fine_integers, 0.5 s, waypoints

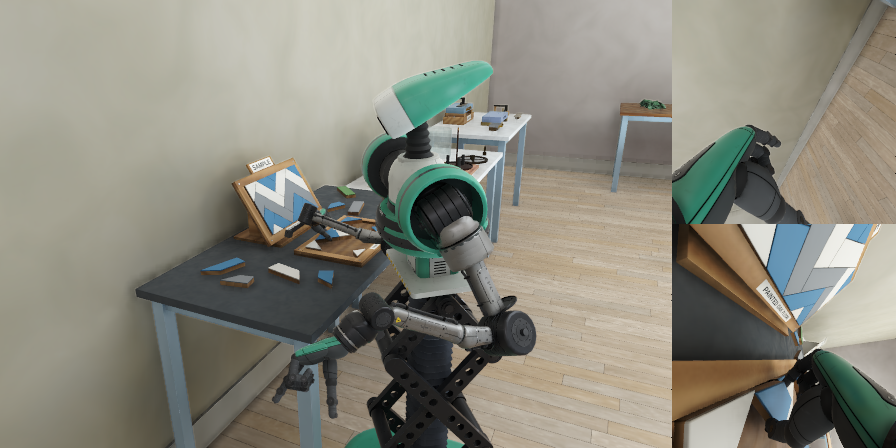R 184 -620 37, -58 -27 -77, 17 -96 21, 29, tips 15 16 124, 15 75 125, 6 45 63, -10 43 56, -22 41 51. L 360 436 113, 33 55 -76, -86 51 0, 72, tips 15 12 123, 15 -105 124, 6 -43 74, -10 -40 66, -22 -39 60. Base. Camera 398 1249 773, -12 -93 -35, -99 14 -3
18410,-61971,3697,27388,1402,-9095,2858,1534,1598,12436,1467,7451,12547,639,4460,6315,-981,4313,5611,-2172,4145,5087,35956,43571,11254,-12328,21680,4486,7161,1507,1228,12299,1498,-10542,12365,607,-4324,7440,-983,-4024,6598,-2156,-3879,6004,0,0,0

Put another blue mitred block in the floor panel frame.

18451,-62484,3620,27390,1401,-9093,3388,1528,1220,12451,1450,7833,12573,641,4465,6311,-1002,4259,5570,-2135,4145,5085,35959,43576,11249,-12331,21657,4501,7154,1502,1195,12310,1486,-10566,12416,610,-4323,7429,-986,-4029,6593,-2121,-3876,6026,-8,-5,0
